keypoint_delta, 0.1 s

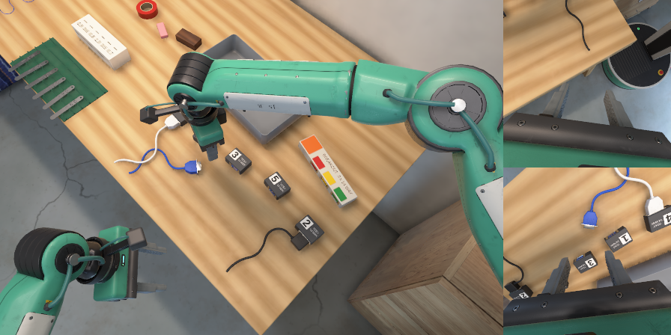R -83 673 363, 0 100 0, -41 0 91, 56. L -159 676 99, 50 87 4, 10 -1 -100, 56. Camera 799, 2 91 41, 100 -2 0

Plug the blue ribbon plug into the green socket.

R467524500489501498512500506 L500500500
